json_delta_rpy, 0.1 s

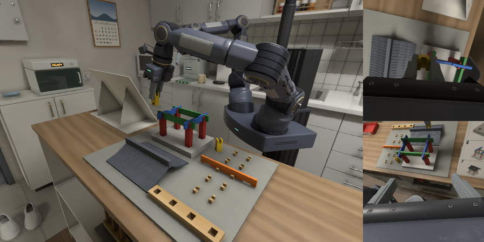R 411 -109 1202, 29 70 -65, 83 -53 -19, 110. L 595 163 1093, 22 -21 -95, -70 -72 0, 21. Base. Camera 610 846 1269, -16 -91 -38, -99 17 1

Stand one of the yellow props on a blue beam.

{"left": {"position": {"x": -18.1, "y": -7.3, "z": 2.3}, "rotation": {"roll": 0.0, "pitch": -0.2, "yaw": -1.5}, "grip": 0.00}}
